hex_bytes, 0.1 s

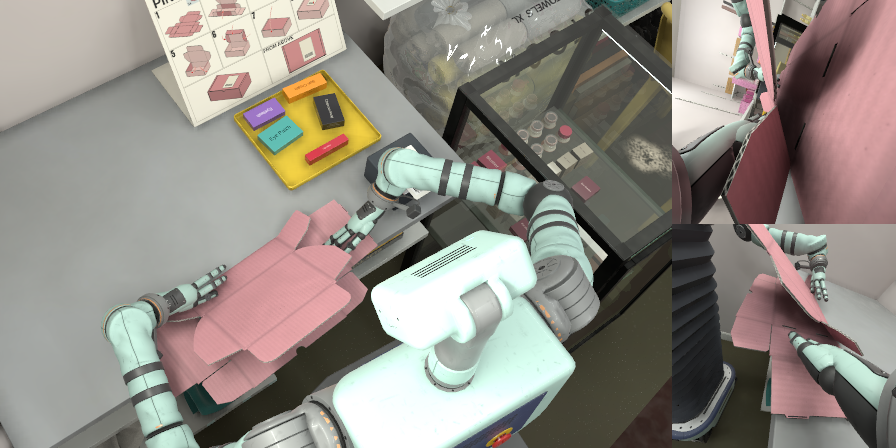R 166 1483 765, 22 92 -33, -96 14 -25, 26, tips 46 87 62, 22 121 81, 3 131 83. L -192 1491 652, -2 88 47, -82 25 -51, 22, tips 37 -90 63, 22 -119 82, 3 -129 86. Base. Camera 2340, 6 87 48, 100 -7 0

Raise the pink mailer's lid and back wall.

800800800800800800DD1800800800800800800800800800800800800800800800652800800800800800800800800800800800800
